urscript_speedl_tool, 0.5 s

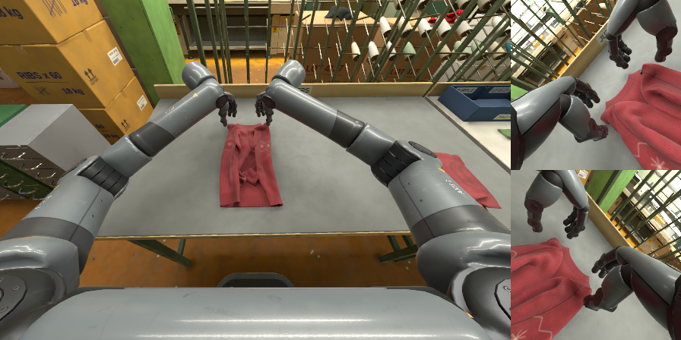R 37 421 582, 0 100 0, -40 0 92, 49, tips 16 14 124, 26 79 125, 6 80 125, -16 80 121. L -109 423 581, 0 100 -1, -32 -1 -95, 49, tips 16 -14 123, 27 -79 125, 6 -80 125, -15 -79 121. Base. Head 0 53. Camera 482, 0 80 60, 100 0 0

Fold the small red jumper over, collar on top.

speedl(in_tool([0.002, 0.004, 0.011, 0.00, 0.00, 0.01]), a=5) # right
rq_move(125) # right
set_thumb([0.000, 0.000, 0.000]) # right
set_index([0.000, 0.000, 0.000]) # right
set_middle([0.000, 0.000, 0.000]) # right
set_ring([0.000, 0.000, 0.000]) # right
speedl(in_tool([0.002, -0.003, 0.009, -0.01, 0.00, -0.01]), a=5) # left
rq_move(126) # left
set_thumb([0.000, 0.000, 0.000]) # left
set_index([0.000, 0.000, 0.000]) # left
set_middle([0.000, 0.000, 0.000]) # left
set_ring([0.000, 0.000, 0.000]) # left
set_base([0.000, 0.000, 0.000])
set_head([0.00, 0.00])
